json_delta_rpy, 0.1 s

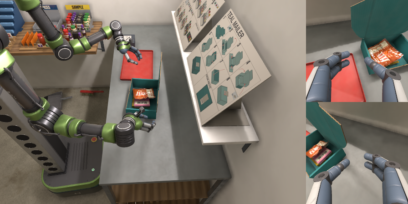R 570 -240 994, 66 38 -64, 50 -87 0, 34, tips 0 -26 146, 12 25 146, -12 25 147. L 567 234 994, 67 -38 -64, -49 -87 0, 34, tips 0 26 146, 12 -25 146, -12 -25 146. Base. Camera 488 -791 1806, 12 63 -77, 99 -16 2

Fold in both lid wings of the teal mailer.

{"right": {"position": {"x": 0.0, "y": 0.9, "z": 0.2}}, "left": {"position": {"x": 0.7, "y": 1.0, "z": 0.1}}, "base": {"forward": 4.7, "left": 26.4, "turn_left": -2.2}}
